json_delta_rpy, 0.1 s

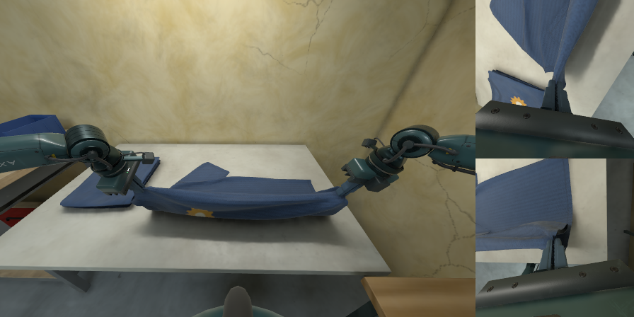R 455 -316 972, 21 25 -95, 5 -97 -24, 3. L 471 306 971, 33 0 -94, -94 0 -33, 3. Base. Head 0 34. Camera 118 0 1326, 82 0 -57, 0 -100 0

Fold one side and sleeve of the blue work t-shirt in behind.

{"right": {"position": {"x": -8.5, "y": -0.5, "z": -7.3}, "rotation": {"roll": 0.0, "pitch": 0.9, "yaw": 0.0}, "grip": 0.00}, "left": {"position": {"x": -8.3, "y": 0.9, "z": -7.3}, "rotation": {"roll": 0.0, "pitch": 0.4, "yaw": 0.0}, "grip": 0.00}}
